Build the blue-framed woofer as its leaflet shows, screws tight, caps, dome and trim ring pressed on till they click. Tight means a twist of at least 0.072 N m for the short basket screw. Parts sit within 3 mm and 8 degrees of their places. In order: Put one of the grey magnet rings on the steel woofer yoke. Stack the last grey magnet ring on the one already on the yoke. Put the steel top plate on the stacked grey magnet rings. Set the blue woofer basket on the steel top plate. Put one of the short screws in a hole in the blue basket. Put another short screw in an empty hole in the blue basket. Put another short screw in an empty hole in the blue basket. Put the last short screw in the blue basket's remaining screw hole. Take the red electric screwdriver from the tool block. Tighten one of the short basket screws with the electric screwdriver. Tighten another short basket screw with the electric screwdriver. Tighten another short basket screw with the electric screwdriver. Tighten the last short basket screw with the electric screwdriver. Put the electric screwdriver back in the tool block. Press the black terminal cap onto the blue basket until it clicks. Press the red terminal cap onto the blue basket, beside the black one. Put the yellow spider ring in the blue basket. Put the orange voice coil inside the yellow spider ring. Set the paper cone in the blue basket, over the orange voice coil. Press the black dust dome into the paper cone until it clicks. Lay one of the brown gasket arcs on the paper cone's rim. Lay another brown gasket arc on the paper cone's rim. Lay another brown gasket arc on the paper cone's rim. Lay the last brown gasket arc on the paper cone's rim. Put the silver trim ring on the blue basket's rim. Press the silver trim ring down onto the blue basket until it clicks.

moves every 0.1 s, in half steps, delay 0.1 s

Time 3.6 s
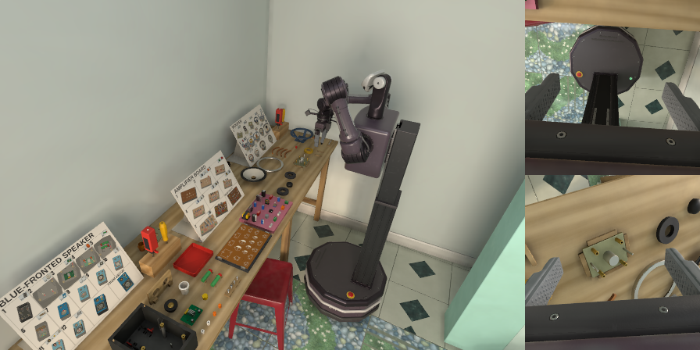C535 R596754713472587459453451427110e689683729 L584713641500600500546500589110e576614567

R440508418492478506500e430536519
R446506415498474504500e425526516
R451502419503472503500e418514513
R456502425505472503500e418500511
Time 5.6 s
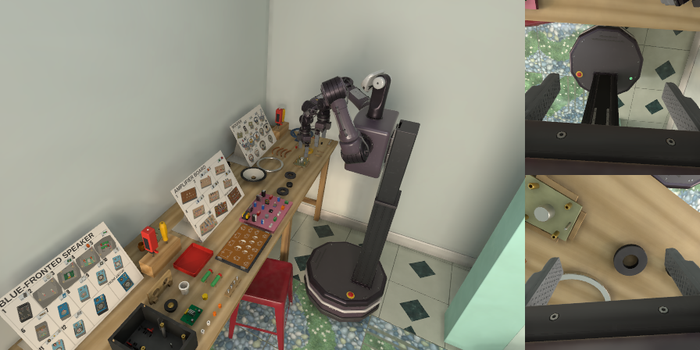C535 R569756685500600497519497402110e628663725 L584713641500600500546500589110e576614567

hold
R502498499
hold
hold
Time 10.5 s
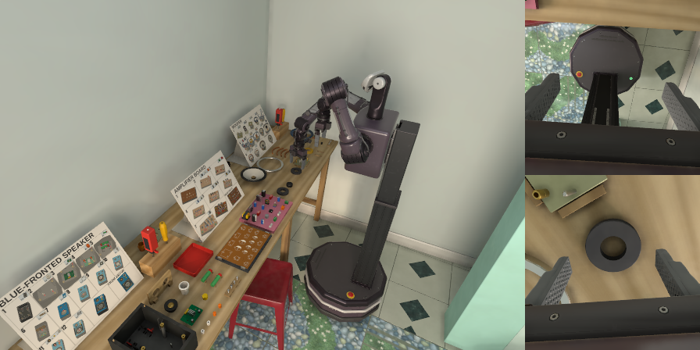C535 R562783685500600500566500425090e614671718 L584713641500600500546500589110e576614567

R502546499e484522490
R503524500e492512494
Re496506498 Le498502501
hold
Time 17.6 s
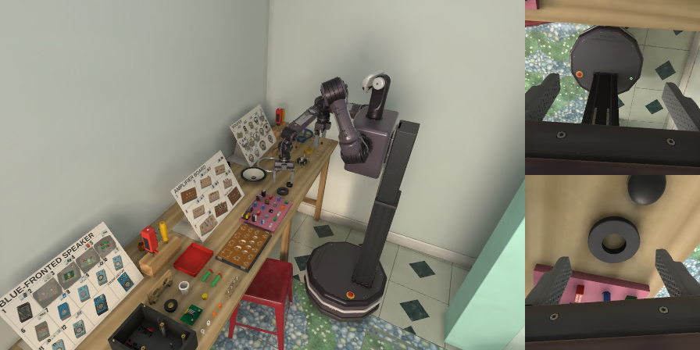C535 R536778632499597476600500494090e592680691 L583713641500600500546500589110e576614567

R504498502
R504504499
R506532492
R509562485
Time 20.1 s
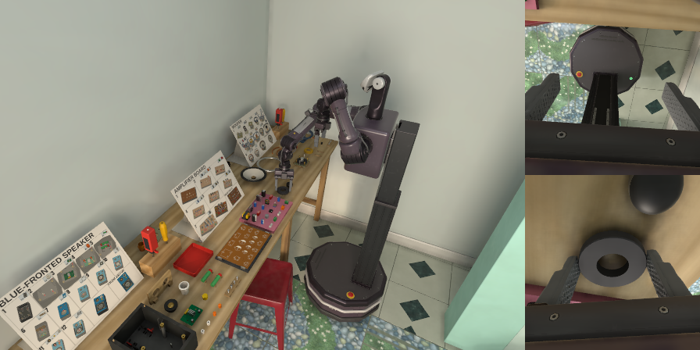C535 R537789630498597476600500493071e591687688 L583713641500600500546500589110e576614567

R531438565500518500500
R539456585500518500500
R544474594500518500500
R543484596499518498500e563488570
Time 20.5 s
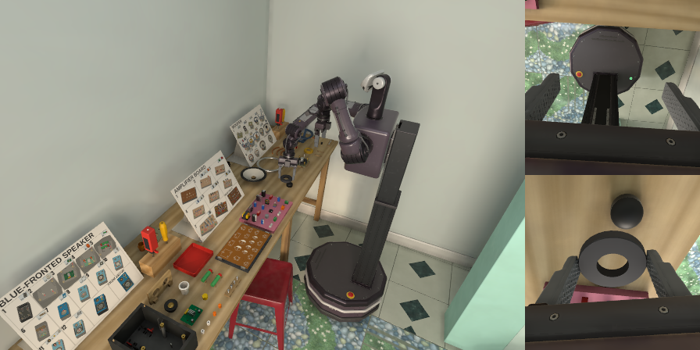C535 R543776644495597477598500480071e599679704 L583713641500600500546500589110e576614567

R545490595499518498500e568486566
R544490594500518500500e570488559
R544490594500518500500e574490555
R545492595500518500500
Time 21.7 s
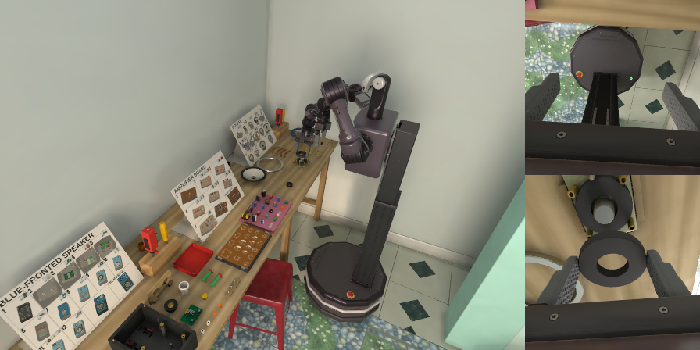C535 R571773707486597480581500442071e649676733 L584713641500600500546500589110e576614566

R507520515e501506502
hold
hold
hold
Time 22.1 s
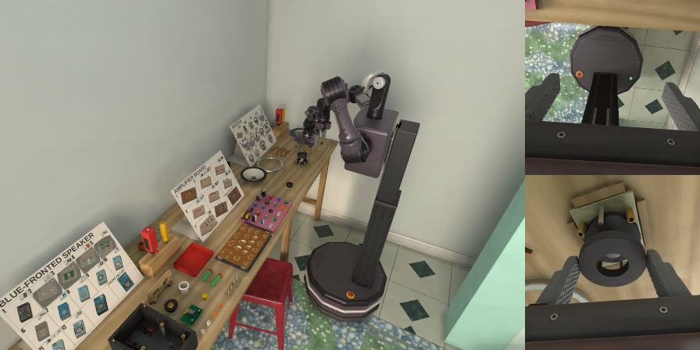C535 R573778713485597481579499438071e650678734 L583713641500600500546500589110e576614566

R502496499
R502500499
R500510497
R502518496500500503500
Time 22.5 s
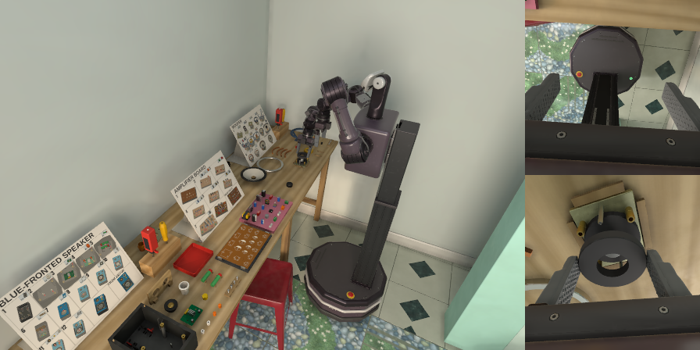C535 R573778713485597481579500438071e650678734 L584713641500600500546500589110e576614567

R502522496
R502524496
R500522497
R500520497
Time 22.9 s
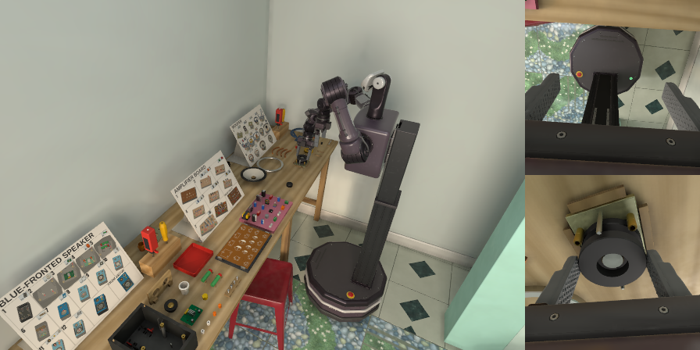C535 R573784713484597480579500438071e649680734 L584713641500600500546500589110e576614567

R502510499
R503502497
hold
hold
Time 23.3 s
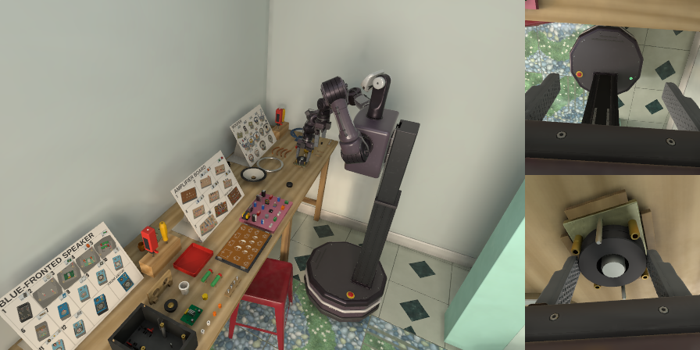C535 R573787713484597480579500438071e648681734 L584713641500600500546500589110e576614567

R503500497500500500521
hold
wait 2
R500500497
hold
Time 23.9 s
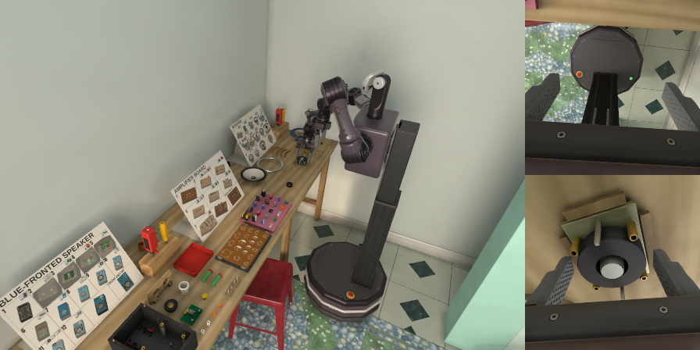C535 R574787713485597480579500438092e649681734 L584713641500600500546500589110e576614567

R499484498
R499458498
R500432497
R500410497
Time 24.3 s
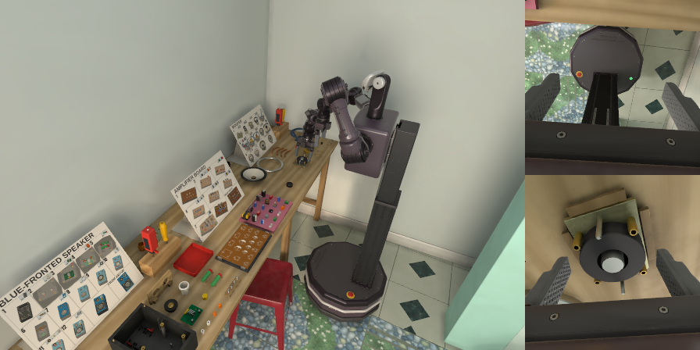C535 R573783713484597480579500438092e650680734 L584713641500600500546500589110e576614567

R502398499e521462501
R502392499e516462497
R500394497e513466497
R500396497e510468497
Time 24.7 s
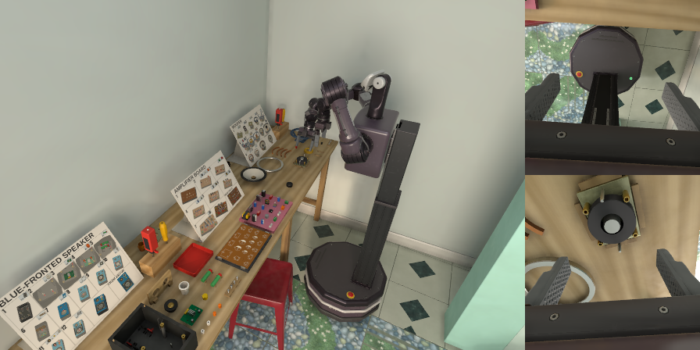C535 R573762713484597481579501438092e656673734 L584713641500600500546500589110e576614567

R500394497e507470496
R500394497e502462493
R500396497e499442486
R499400496e499430480
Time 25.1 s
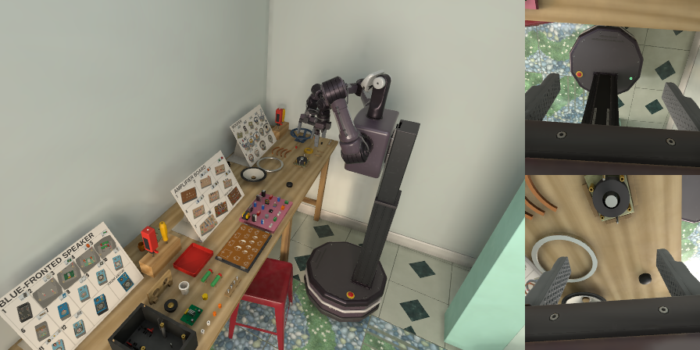C535 R573739713484597480579501438092e658666733 L584713641500600500546500589110e576614567

R502426496e499446483
R502466496e498474491
hold
R500500500
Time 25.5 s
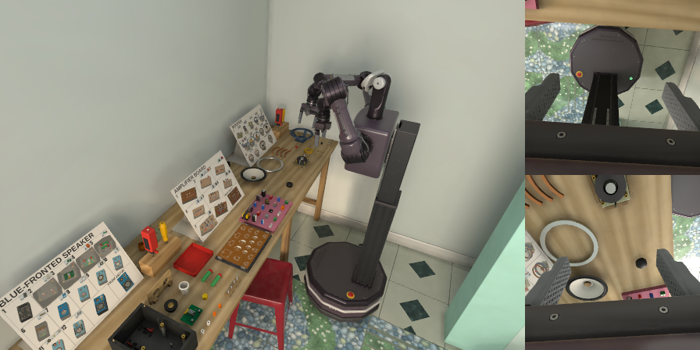C535 R573723712484597480579500438092e659655730 L584713641500600500546500589110e576614567

hold
B499503501
B497509502
B495519503
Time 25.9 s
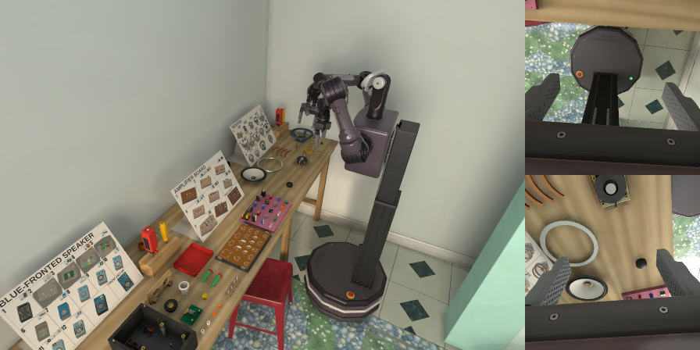C535 R573724713484597480579500438092e659655729 L584713641500600499546500589110e576614566

B492529504
B490538506
B487546508
B485553509
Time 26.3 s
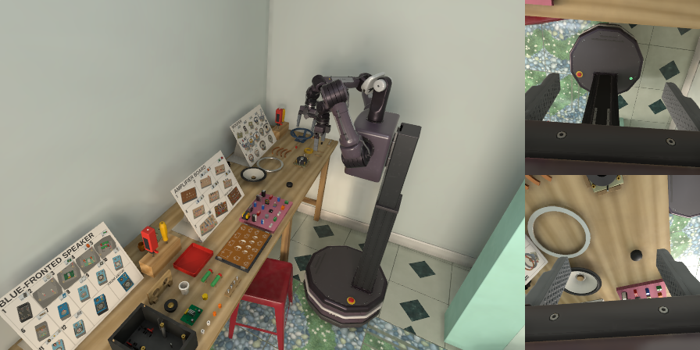C535 R569724700484597480579500439092e654654717 L580713628500600500545500589110e574614552

B484558509
B483561509
B482563510
B482564511
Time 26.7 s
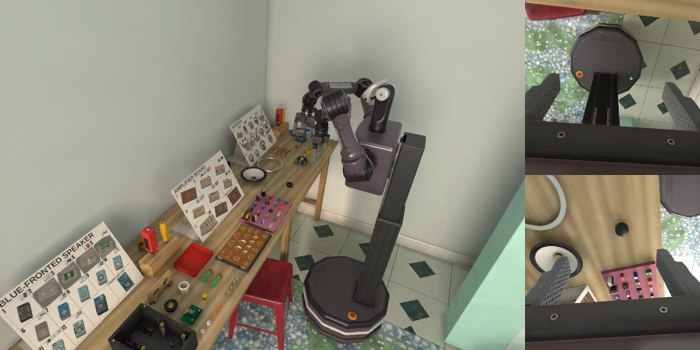C535 R561724671485597480581500442092e646655692 L575713600500600500542500591110e570614525

B482563511
B483560510
B484556509
B486551508
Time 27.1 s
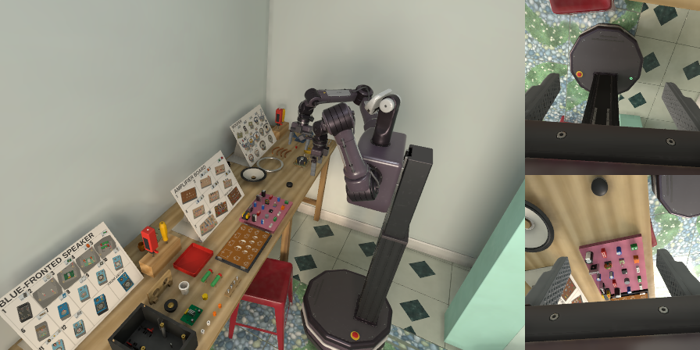C535 R553723640486597479583500444092e637655663 L569713569500600500539500592110e567614495

B488544507
B490536506
B492528505
B495518503
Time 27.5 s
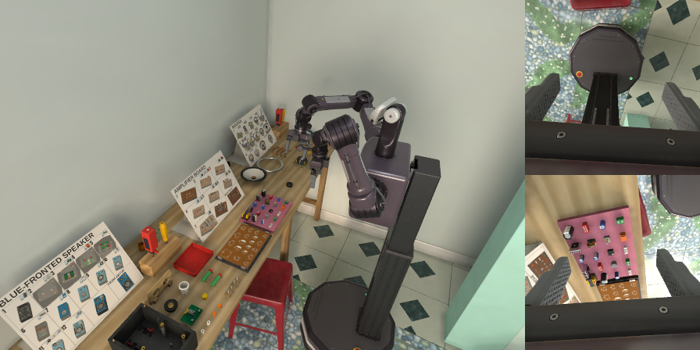C535 R548723617486597479584500446092e632655643 L565713547500600500537500593110e565614473

B498508501
B499505501
B498511502
B496522503
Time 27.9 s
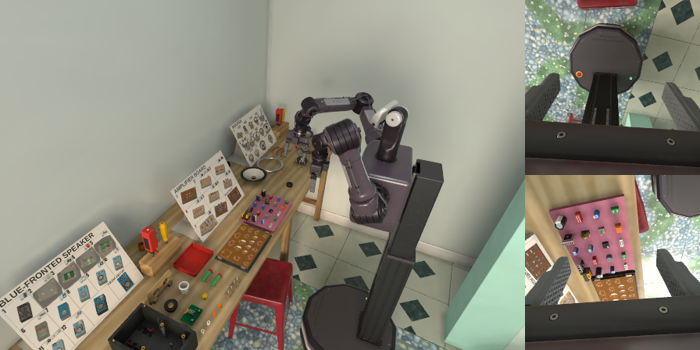C535 R547724611486597479585500447092e630655637 L564713541500600500537500593110e564614466

B494533505
R499492480503500500500 B492542507
B491550508
B490556508
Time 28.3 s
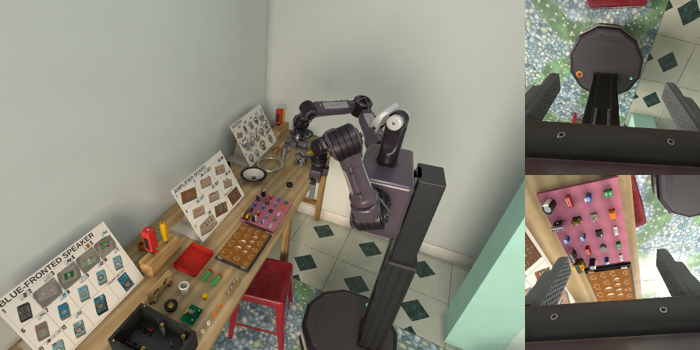C535 R543724597487597479585500448092e626654624 L562713527500600500535500594110e562614451

B489560509
R503500503 B489563510
B489565511
B488565511
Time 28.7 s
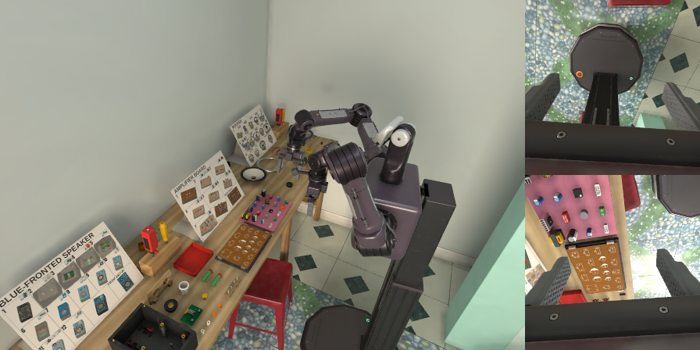C535 R535724569487597478587500450092e617655597 L556713499500600500533500594110e559614424

B489563510
B489561509
B490556509
B491549508
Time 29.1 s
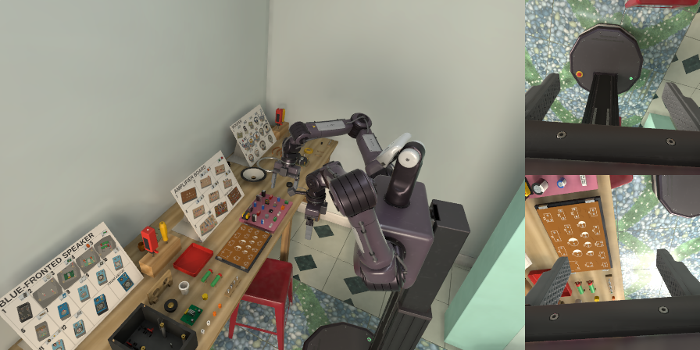C535 R528723536488597478588500453092e609655568 L551713468500600500530500595110e556614393

B493542507
B494534505
B496524504
B498514502
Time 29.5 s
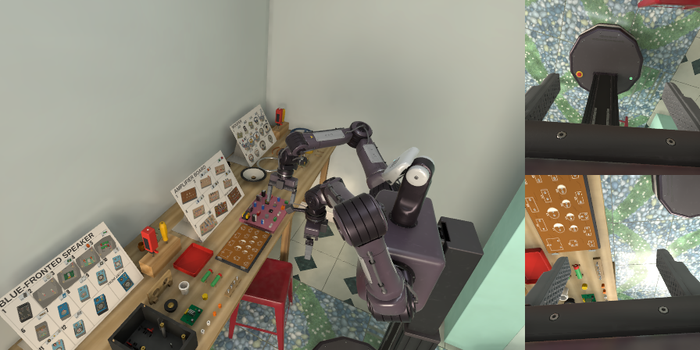C535 R523723515488597478589500455092e604655549 L548713447500600500528500596110e555614373

hold
B503501501
B509502502
B515504502
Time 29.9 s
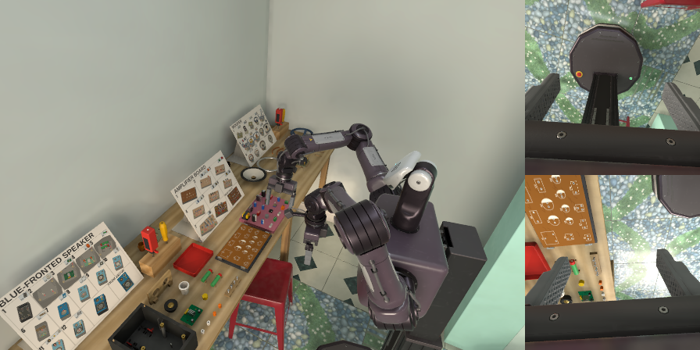C535 R522723511488597478589500455092e602655545 L547713443500600500527500596110e554614369

B520505503
B525506504
B530508505
B534509505
